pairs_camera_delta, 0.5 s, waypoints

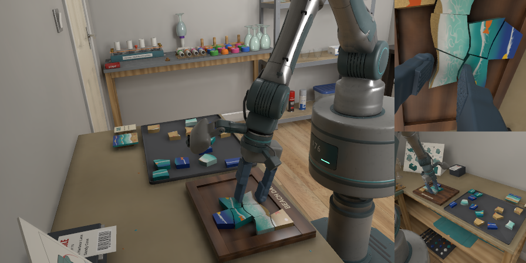R 108 156 810, -18 91 37, -97 -11 -20, 37. Base. Camera 515, -8 -91 -40

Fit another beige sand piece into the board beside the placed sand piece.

position x=+0 y=-9 z=-3 grip=-3 | base forward=+0 left=+0 turn_left=+0.0
